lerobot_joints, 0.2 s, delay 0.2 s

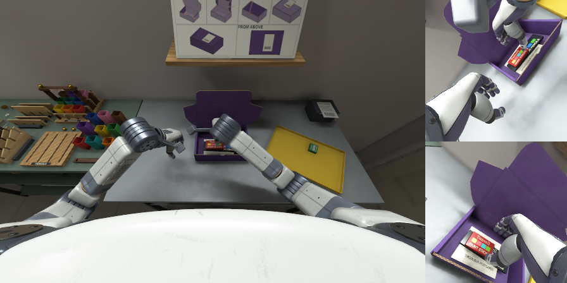R joints 28 12 -50 117 1 -101 50, 479 -19 905, 2 0 -100, 100 1 2, 57, tips 15 11 125, 21 82 126, 4 83 125, -12 83 122, -27 85 109. L joints 18 35 -32 137 31 -99 32, 398 148 922, -13 5 -99, -93 34 14, 34, tips 15 -22 124, 21 -71 125, 4 -71 125, -13 -71 121, -28 -73 110. Torso joints 729. Base. Head 0 57. Camera 120 1 1427, 54 0 -84, 0 -100 0
{"right_j1.pos": 28.2, "right_j2.pos": 12.4, "right_j3.pos": -49.6, "right_j4.pos": 117.1, "right_j5.pos": 0.9, "right_j6.pos": -100.8, "right_j7.pos": 50.4, "right_grip.pos": 59, "right_thumb_x.pos": 15.3, "right_thumb_y.pos": 10.7, "right_thumb_z.pos": 124.7, "right_index_x.pos": 21.0, "right_index_y.pos": 82.0, "right_index_z.pos": 125.7, "right_middle_x.pos": 4.4, "right_middle_y.pos": 82.6, "right_middle_z.pos": 124.8, "right_ring_x.pos": -12.2, "right_ring_y.pos": 82.9, "right_ring_z.pos": 121.9, "right_little_x.pos": -27.3, "right_little_y.pos": 84.6, "right_little_z.pos": 109.5, "left_j1.pos": 18.1, "left_j2.pos": 35.4, "left_j3.pos": -31.7, "left_j4.pos": 136.5, "left_j5.pos": 31.0, "left_j6.pos": -99.3, "left_j7.pos": 31.7, "left_grip.pos": 35, "left_thumb_x.pos": 15.3, "left_thumb_y.pos": -22.4, "left_thumb_z.pos": 124.3, "left_index_x.pos": 20.8, "left_index_y.pos": -71.0, "left_index_z.pos": 125.2, "left_middle_x.pos": 4.5, "left_middle_y.pos": -70.9, "left_middle_z.pos": 125.4, "left_ring_x.pos": -12.8, "left_ring_y.pos": -70.9, "left_ring_z.pos": 121.3, "left_little_x.pos": -27.7, "left_little_y.pos": -72.9, "left_little_z.pos": 109.5, "t1.pos": 729.5, "forward.pos": 0.0, "left.pos": 0.0, "turn_left.pos": 0.0, "pan.pos": -0.1, "tilt.pos": 57.3}

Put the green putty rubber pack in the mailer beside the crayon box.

{"right_j1.pos": 23.6, "right_j2.pos": 29.6, "right_j3.pos": -39.4, "right_j4.pos": 127.5, "right_j5.pos": 16.5, "right_j6.pos": -92.6, "right_j7.pos": 40.9, "right_grip.pos": 59, "right_thumb_x.pos": 15.3, "right_thumb_y.pos": 10.8, "right_thumb_z.pos": 124.7, "right_index_x.pos": 21.0, "right_index_y.pos": 82.4, "right_index_z.pos": 125.7, "right_middle_x.pos": 4.4, "right_middle_y.pos": 82.8, "right_middle_z.pos": 124.8, "right_ring_x.pos": -12.2, "right_ring_y.pos": 83.0, "right_ring_z.pos": 121.9, "right_little_x.pos": -27.3, "right_little_y.pos": 84.3, "right_little_z.pos": 108.8, "left_j1.pos": 18.0, "left_j2.pos": 35.6, "left_j3.pos": -31.6, "left_j4.pos": 136.5, "left_j5.pos": 31.1, "left_j6.pos": -99.1, "left_j7.pos": 31.7, "left_grip.pos": 35, "left_thumb_x.pos": 15.4, "left_thumb_y.pos": -22.5, "left_thumb_z.pos": 124.3, "left_index_x.pos": 20.6, "left_index_y.pos": -70.8, "left_index_z.pos": 125.4, "left_middle_x.pos": 4.5, "left_middle_y.pos": -70.7, "left_middle_z.pos": 125.4, "left_ring_x.pos": -12.7, "left_ring_y.pos": -70.1, "left_ring_z.pos": 121.5, "left_little_x.pos": -27.7, "left_little_y.pos": -72.6, "left_little_z.pos": 109.5, "t1.pos": 729.9, "forward.pos": 0.0, "left.pos": -0.1, "turn_left.pos": 0.0, "pan.pos": -0.1, "tilt.pos": 57.3}
